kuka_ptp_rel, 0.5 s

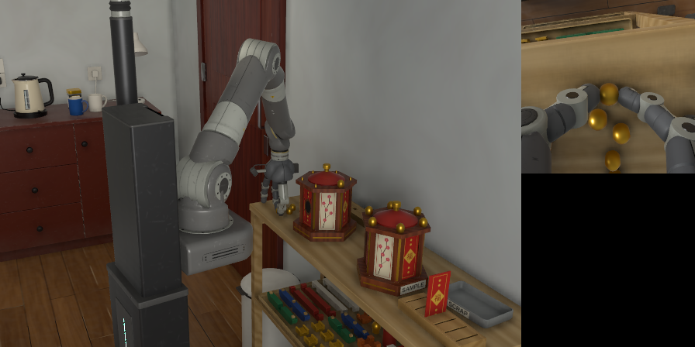R joints -29 43 12 96 -25 49 -39, 518 354 24, 0 0 -100, 30 95 0, 16, tips 0 -20 176, 30 94 176, 0 20 178, -30 94 176. Torso joints 746. Base. Camera -559 -1283 826, 49 81 -33, 85 -52 0

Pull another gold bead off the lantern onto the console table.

PTP_REL {A1 0.00, A2 -0.21, A3 0.04, A4 -0.05, A5 -0.02, A6 0.30, A7 -0.11}
GRIP(32.6)
SET_thumb({thumb_x 0.0, thumb_y -17.7, thumb_z 2.7})
SET_index({index_x 0.0, index_y 8.9, index_z -3.9})
SET_middle({middle_x 0.0, middle_y 21.7, middle_z 4.3})
SET_ring({ring_x 0.0, ring_y 8.9, ring_z -3.9})
